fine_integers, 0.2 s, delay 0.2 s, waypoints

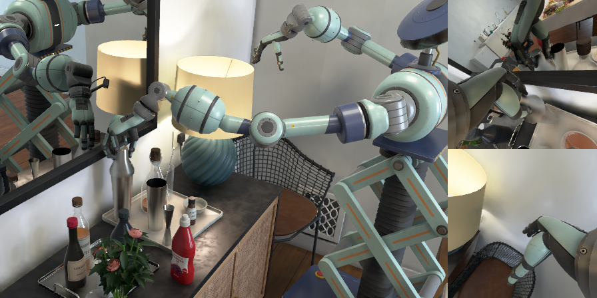R 588 1 398, 0 0 -100, 100 0 0, 96, tips 15 -12 123, 21 106 124, 4 106 125, -13 107 122. L 652 671 226, -2 4 -100, -57 -82 -2, 28, tips 18 -24 124, 24 -64 125, 5 -69 124, -10 -43 56. Camera -317 1546 862, 52 -75 -42, -80 -60 8
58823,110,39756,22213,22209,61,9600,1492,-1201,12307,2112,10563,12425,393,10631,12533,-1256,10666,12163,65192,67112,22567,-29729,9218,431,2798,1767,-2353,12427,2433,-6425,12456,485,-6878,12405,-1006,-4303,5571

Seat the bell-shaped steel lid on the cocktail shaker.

59143,506,39557,22210,22208,-10,9600,1492,-1200,12307,2112,10562,12425,393,10631,12533,-1256,10666,12164,64966,67243,21920,-29989,9240,778,1574,1723,-2298,12429,2431,-6479,12509,484,-6893,12414,-1005,-4310,5573
